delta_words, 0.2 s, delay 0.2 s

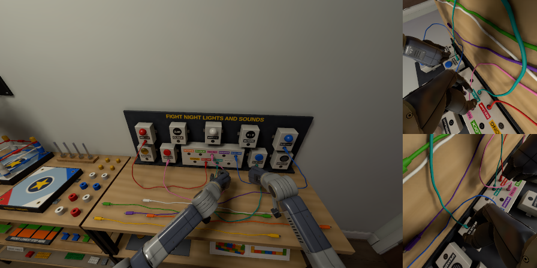R 293 544 474, 60 46 65, -80 36 48, 8, tips 15 30 124, 15 62 125, 7 44 74, -10 40 66, -21 39 59. L 71 543 476, -23 33 91, -97 -18 -18, 7, tips 15 -31 124, 15 -63 125, 6 -43 75, -10 -40 66, -22 -39 59. Base. Camera 626, 0 54 84, 100 0 0

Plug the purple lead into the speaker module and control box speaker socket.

R right 11 up 5 near 19 tipaway 1 cw 16 tipleft 8 open 1t500500500i500501500m500500500r500500499l500500500 L left 26 up 4 near 37 ccw 9 tipright 3i499500500m500499500r500500500l500500500 B500500500
